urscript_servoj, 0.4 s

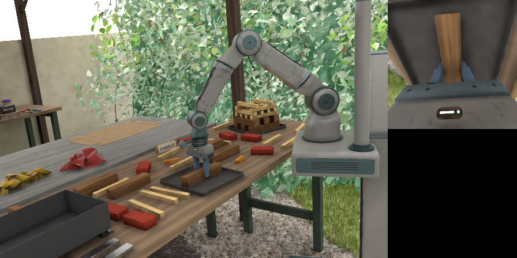R joints -18 44 9 104 -11 33 -29, 525 209 31, 0 0 -100, 89 -46 0, 40. Torso joints 548. Base. Camera 65 1641 585, 31 -92 -24, -95 -29 -9
servoj([-0.3117, 0.7656, 0.1488, 1.8096, -0.1933, 0.5830, -0.5086])
rq_move(163)
set_torso([0.548])
set_base([0.000, 0.000, 0.0000])

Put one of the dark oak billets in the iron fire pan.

rq_move(128)
